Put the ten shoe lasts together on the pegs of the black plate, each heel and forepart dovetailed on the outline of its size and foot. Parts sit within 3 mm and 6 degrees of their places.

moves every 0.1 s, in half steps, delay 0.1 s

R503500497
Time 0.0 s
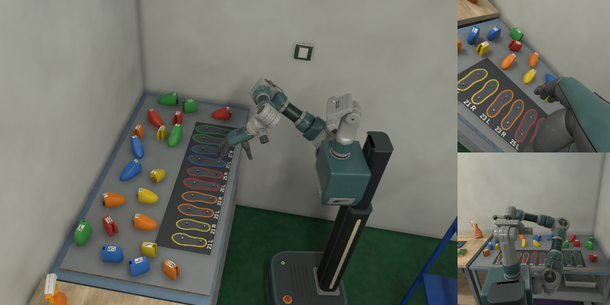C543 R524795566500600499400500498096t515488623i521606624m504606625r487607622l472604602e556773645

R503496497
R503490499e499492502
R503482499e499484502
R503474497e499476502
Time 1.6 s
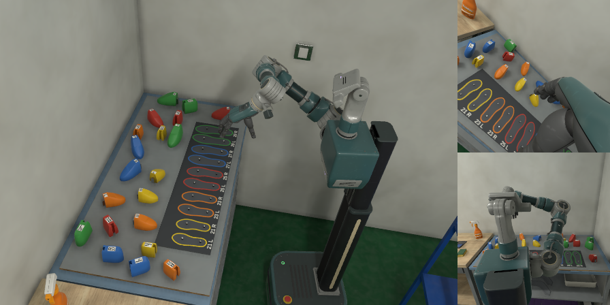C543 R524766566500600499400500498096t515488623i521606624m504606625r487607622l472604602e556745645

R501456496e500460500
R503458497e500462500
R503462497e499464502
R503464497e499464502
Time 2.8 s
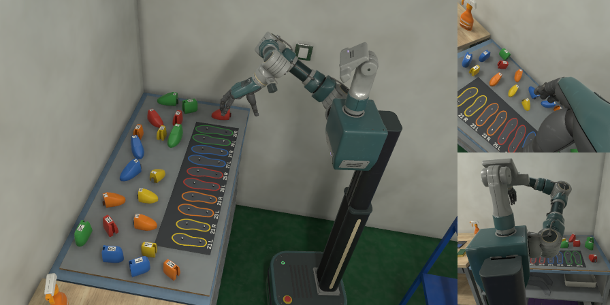C543 R524740566500600499400500498096t515488623i521606624m504606625r487607622l472604602e556719645

R503460497e500462500
R503462497e499464502
R503462497e497464501
R503464497e497464503
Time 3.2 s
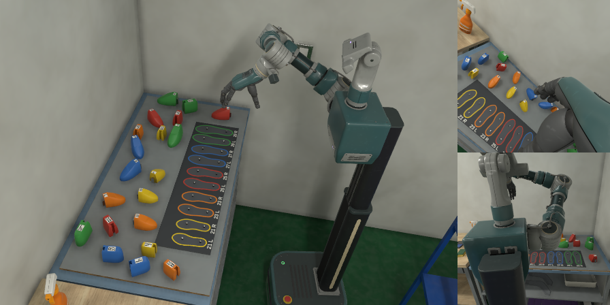C543 R524731566500600499400500498096t515488623i521606624m504606625r487607622l472604602e556711645

R503472497e499468504
R503482499e499480504
R503490499e499492502
hold
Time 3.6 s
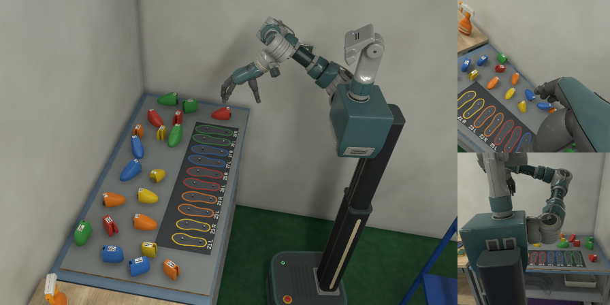C543 R524726566500600499400500498096t515488623i521606624m504606625r487607622l472604602e556704645

hold
hold
R504500495
R505506493497500497500
R508514490493498491500
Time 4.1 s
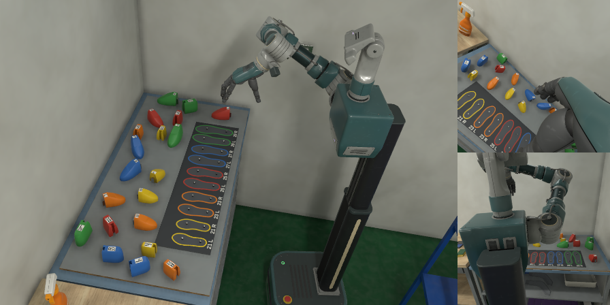C543 R524726566501600499400501498096t515488623i521606624m504606625r487607622l472604602e556704645

R511520487488498487500
R514528484483498483500
R520534482480498478500e492532516
R524538481476498472500e493536519
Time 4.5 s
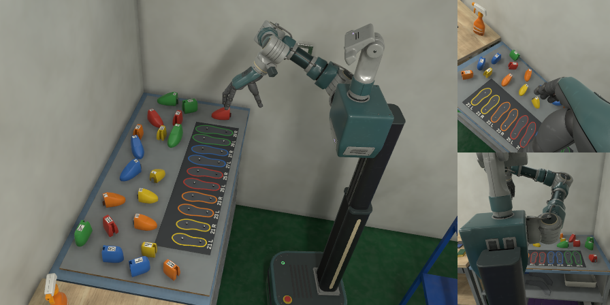C543 R527732563512599488401511496096t515488623i521606624m504606625r487607622l472604602e554708647

R528538476473500469500
R532538476469502463500
R537538473466504458500
R541534475463506455500e497564526
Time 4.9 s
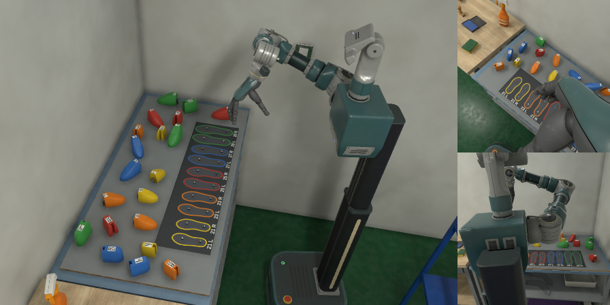C543 R534740558536588467407535492096t515488623i521606624m504606625r487607622l472604602e552718651

R544526473461508450500e502566530
R547520477459510443500e505574532
R544512480459514438500
R538502484458518434500
